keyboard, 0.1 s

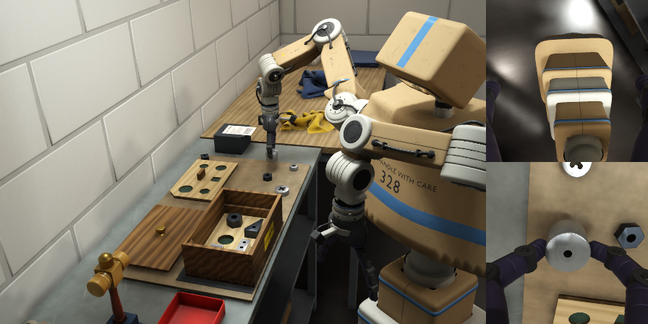R 54 740 1522, 0 100 0, -18 0 -98, 35, tips 0 -25 145, 0 26 146. L 169 667 786, 0 100 0, -56 0 83, 126, tips 0 75 146, 0 -74 147. Camera 815, -3 45 89, 100 6 0

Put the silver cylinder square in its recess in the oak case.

R> a7 r15 s14 q1 x15
